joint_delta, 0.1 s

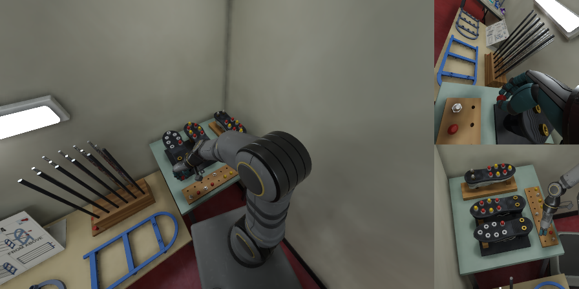R joints -20 3 -5 134 62 32 -101, 368 177 906, 0 0 -100, 42 91 0, 10, tips 13 28 104, 21 50 105, 6 51 105. Torso joints 519. Base. Camera 13 134 1489, 63 -21 -75, -32 -95 0

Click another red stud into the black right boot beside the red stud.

R496512491380371543686490t501511497i499495498m500495498
